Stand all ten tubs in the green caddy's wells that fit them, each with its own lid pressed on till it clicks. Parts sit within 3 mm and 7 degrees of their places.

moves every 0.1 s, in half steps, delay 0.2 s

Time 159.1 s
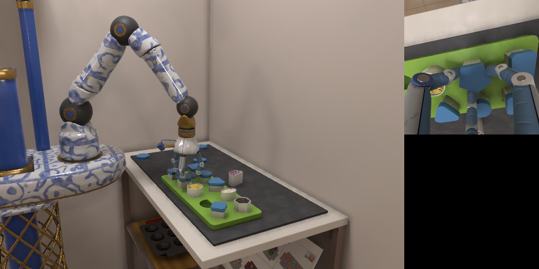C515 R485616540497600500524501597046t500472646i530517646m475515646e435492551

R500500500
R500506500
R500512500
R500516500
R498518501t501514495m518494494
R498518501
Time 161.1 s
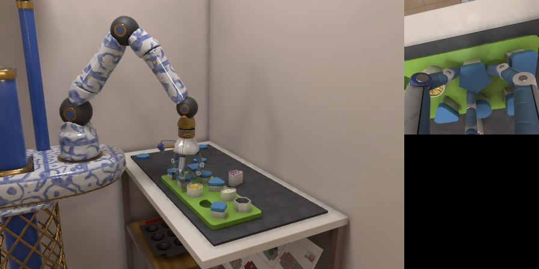C515 R485615541497600500524501597050t500470646i533519647m473515646e434491551

R458488571i504502500
R448494590t500495500i501501500
R441498600499500498500i499500500
R438500603t500499500m499501500
R435500606t500499500
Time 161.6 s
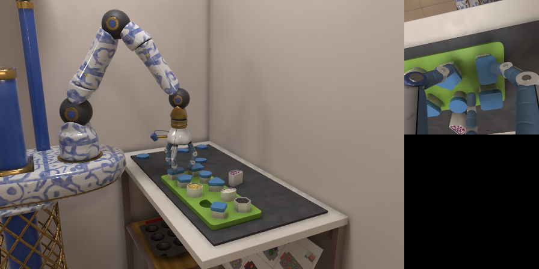C515 R475611558498600500524501597066t500459647i537521647m465520647e424485559

R436500608
R438500607502498499500
R437500606
R437500606
R438500607
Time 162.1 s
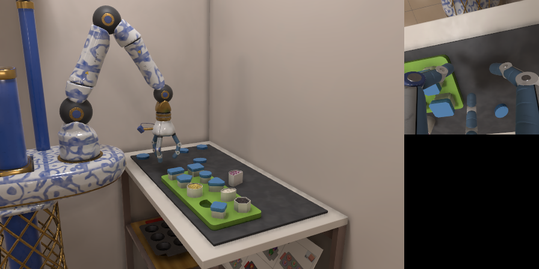C515 R458611586499600499524501597067t500458646i536521647m464521647e415482569

R438500607
R438500607502500499500
R439500605
R442500601
R450502585503498501500
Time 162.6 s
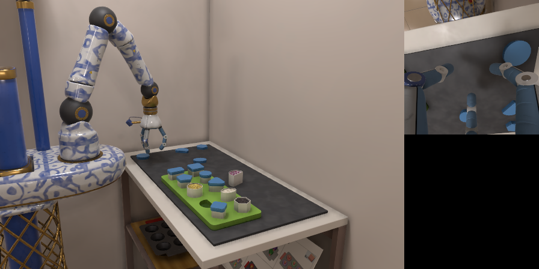C515 R441611614500600499524501597067t500458646i536521647m464521647e409483579

R462504565
R477510540
R490514519
R498510505
hold
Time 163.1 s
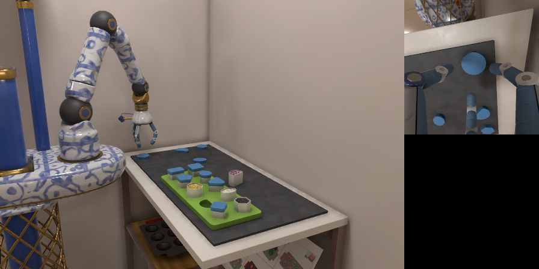C515 R431613631500600500523500597067t500458646i536521647m464521647e409486588

R500500500
hold
R500502500
R500512500
R500526500
R500536500
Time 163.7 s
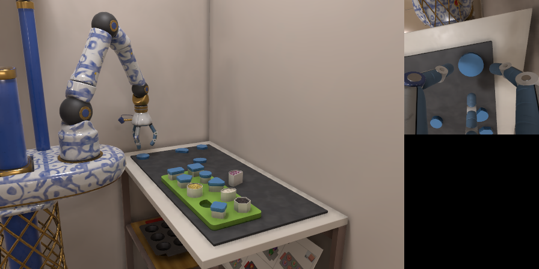C515 R431615631500600500523500597067t500458646i536521647m464521647e409487589

R500540500
R499540498
R499538498
R500528500
R500518500
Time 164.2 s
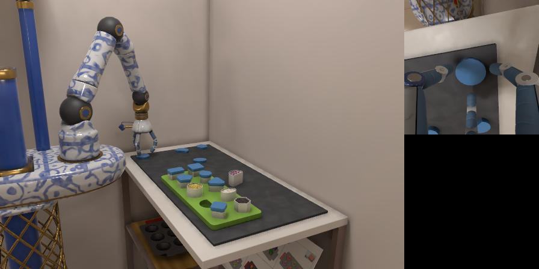C515 R431624631500600500523500597067t500458646i536521647m464521647e414492596

R500510500
hold
hold
Rt500505500i496498500m504498500
hold
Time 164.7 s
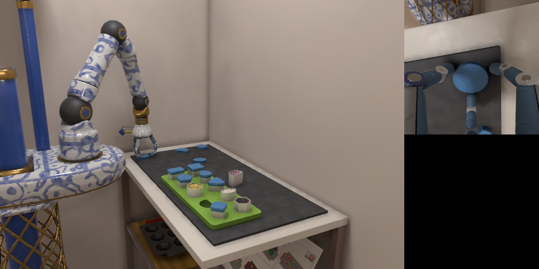C515 R431628632500600501523499597067t500458646i536521647m464520646e414493597

Rt500505500
Rt500505500i496498500m504498500
Rt500505500i496498500m504498500
Rt500505500i495498500m501500500
Rt500505500i495498500
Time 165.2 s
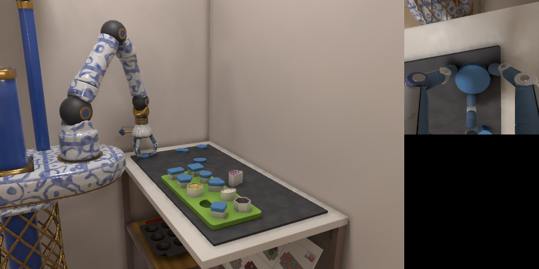C515 R431627632500600501523499597059t500467647i534519647m465520647e414493597

Rt500505500i495497500
Rt500501500i499499500
Rt500506498i491494498m510495498
Rt500512495i482489494m519490494
Rt500517493i476486490m524486491
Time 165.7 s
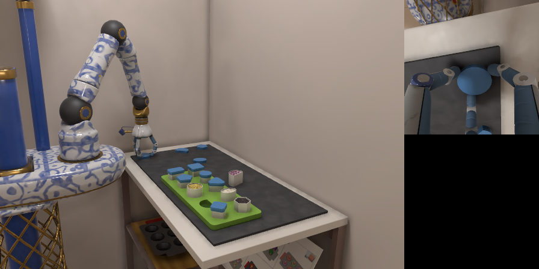C515 R431627632500600501523499597056t500470647i533519647m465520647e414493597

R502494495m522487492
R506480489
R514458475
R525432455499502498500
R539416432
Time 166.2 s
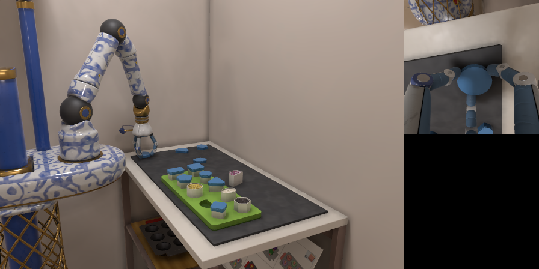C515 R432623629500600501523499597053t500472646i532518646m467518646e413490593

R553410412498502501500
R559422400498504501500
R561446395
R560470393498504501500i477489491m523489492
R563488394
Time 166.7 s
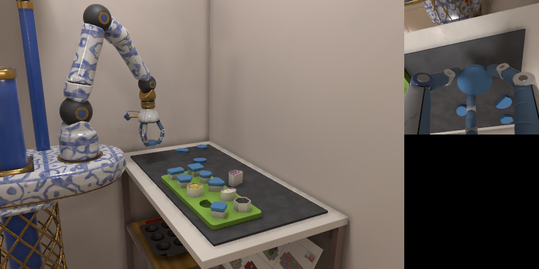C515 R445603606501600501525499597053t500472646i532518646m467518646e405480570

R563496394498504501500
R562500393
R562500393497504499500
R562500393497504499500
R562500393497504499500
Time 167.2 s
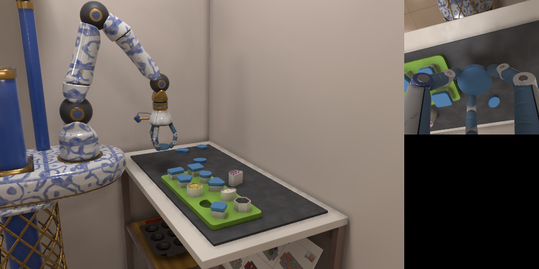C515 R461602579500600501528499596053t500472646i532518646m467519646e409480562

R562500393
R562502393497504499500
R563502394
R563500394499504498500e552522479
R562500393499504498500
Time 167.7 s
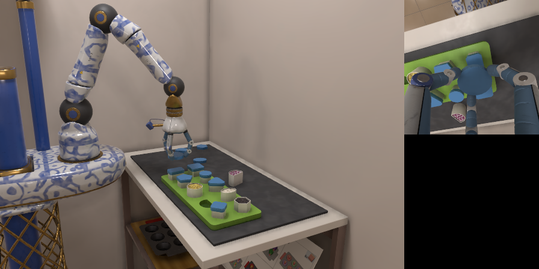C515 R478602551500600501531500595053t500472646i532518646m467519646e420483556

R558500399
R552500410497502499500
R541500431
R527502455499502498500
R514500475i476489491
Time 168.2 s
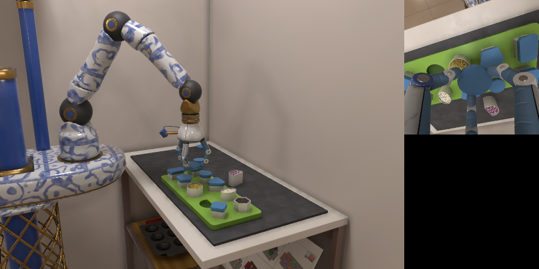C515 R492602527500600500533500594053t500472646i532518646m467519646e432489549

R506498489
hold
hold
hold
R496516495500502500500
R494532491500504500500
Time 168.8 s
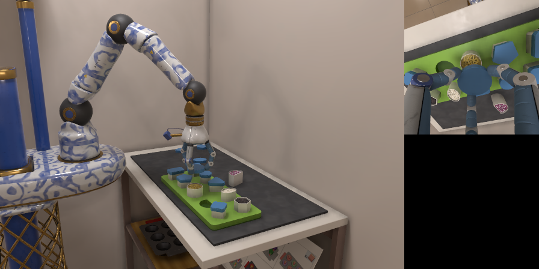C515 R494602523500600500534500594053t500472646i532519646m467519646e433490548

R496546491501504502500
R497550493500504500500
R498542496
R497528499
R498518501
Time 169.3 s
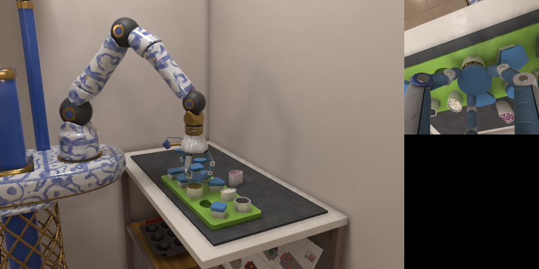C515 R493613521500600500537500593053t500472646i532519646m467519646e438495546

R500514500
R500512500
R500510500
hold
hold
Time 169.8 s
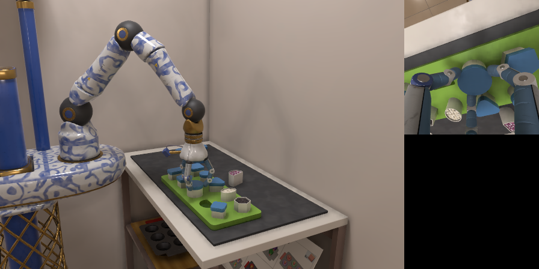C515 R493617521500600500537500593053t500472646i532519646m467519646e440496545

hold
R500506500
R500512500
R500516500
R500520500i477489492m524489492
R500520500
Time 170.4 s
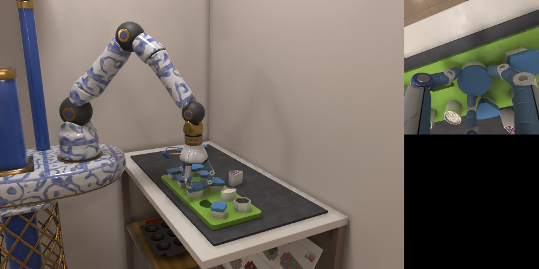C515 R493618521501600500537500593053t500472645i532519646m467519646e441497545

R498516501501500502500i478487492m522488492
R498508501
R498500501
R498498501
hold
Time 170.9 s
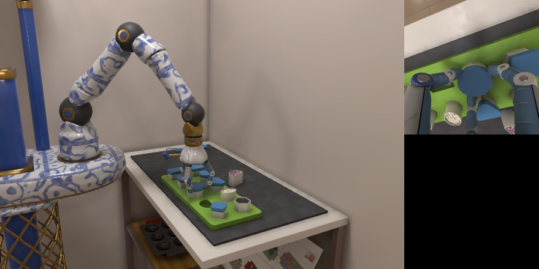C515 R493618521501600501537499593052t500472645i532519646m467519645e441497544

hold
R500500500t500510497i485492496m515492497
Rt500502499i496498499m504498499
R500498500t500499500i501500500m499500500
R500496500t500499500i501501500m499500500
R500486500t500499500i501501500m499500500
R501474502t500498500i502501500m498501500
R500470511t500497500i502501500m498502500
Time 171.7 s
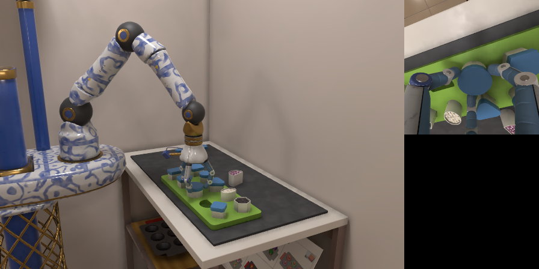C515 R493617521500600501537499593057t500470646i534520646m465520646e440496545

R502476525t500494500i501501500
R504486552t500493500i499500500m500501500
R506494578m501499500
R507498601t500497501m502499501
R506500614
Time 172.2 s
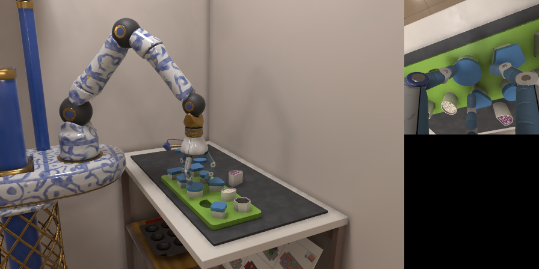C515 R493611532500600500537500593065t500462646i535520646m463521646e437493550

R506500621
R509500622
R509500622
R509500622e499508561
R507500623500500500500
